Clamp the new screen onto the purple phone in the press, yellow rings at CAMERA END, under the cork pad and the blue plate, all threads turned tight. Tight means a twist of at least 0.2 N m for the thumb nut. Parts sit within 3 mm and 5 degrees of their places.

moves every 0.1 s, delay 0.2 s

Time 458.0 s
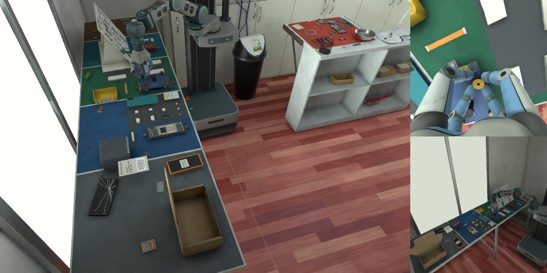C546 R412721591500600500581500559029t500472658i521500658m500520658r479500658e454642648

R499501499500558500500t500522489i467500480m500470480r532500480
R498500500500561500500t500520489i466500477m500468478r534500478
R498500500500561500500
R498499501500561501500m500470480r532500479
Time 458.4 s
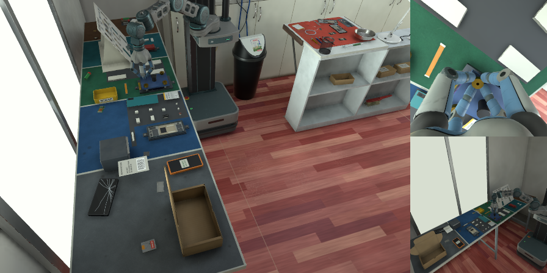C546 R412722591500600500600500500020t500478656i519500657m500517656r481500657e455642647

R501500500500561500500t500514493m500467478r533500478
R503501499500562500500t500509496i465501476m500461474
R502501499500561500500t500511495i465501476m500465477r533501478
R501501499500560500500t500511494i465501476m500464476r533501478e507507496
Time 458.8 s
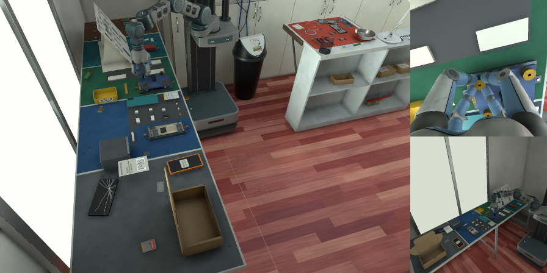C546 R411721591500600500565500424019t500483653i519500657m500521657r482500657e456643646

R501500499500560500500i466502477r533502478
R501500499500560500500i466502477r533502478
R500501499500560500500i465502476m500464475r533502477
R500501499500560500500i465503476r533503478
